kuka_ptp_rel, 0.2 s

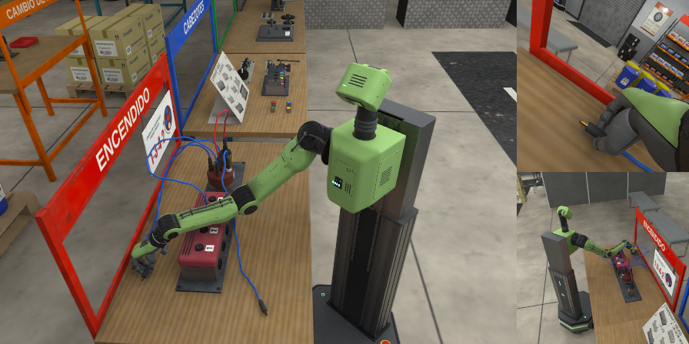R joints 37 23 57 -61 35, 656 -433 16, 7 1 -100, 73 -68 4, 14, tips 15 31 125, 21 61 126, 4 58 125, -13 53 122. Torso joints 692. Base. Camera 969 584 1149, -52 -62 -59, -75 66 -3

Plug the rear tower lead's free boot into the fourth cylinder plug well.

PTP_REL {A1 0.04, A2 0.00, A3 -0.10, A4 0.06, A5 -0.01}
GRIP(0.0)
SET_thumb({thumb_x 2.7, thumb_y 22.3, thumb_z -10.0})
SET_index({index_x -0.6, index_y -12.9, index_z -5.5})
SET_middle({middle_x -0.3, middle_y -7.5, middle_z -3.1})
